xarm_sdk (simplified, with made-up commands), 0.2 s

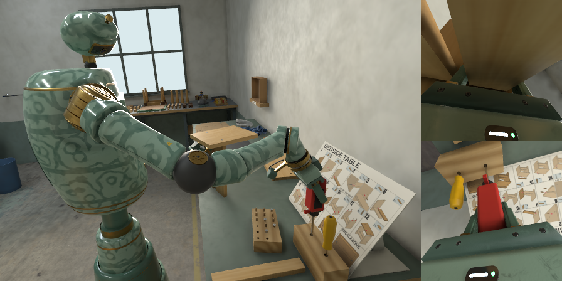R 612 -419 1040, 48 -13 -87, 26 97 0, 42. L 494 149 1069, 87 13 47, -15 99 0, 76. Base. Camera 116 -896 1443, 31 89 -32, 93 -35 -7
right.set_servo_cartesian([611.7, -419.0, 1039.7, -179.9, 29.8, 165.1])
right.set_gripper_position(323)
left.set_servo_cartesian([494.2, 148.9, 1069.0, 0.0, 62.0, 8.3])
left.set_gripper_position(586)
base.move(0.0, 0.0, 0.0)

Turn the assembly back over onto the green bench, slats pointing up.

right.set_servo_cartesian([611.0, -419.0, 1024.5, -179.9, 29.8, 165.0])
right.set_gripper_position(242)
left.set_servo_cartesian([494.1, 148.7, 1069.7, -0.9, 61.3, 7.6])
left.set_gripper_position(506)
base.move(0.1, 0.1, 0.0)
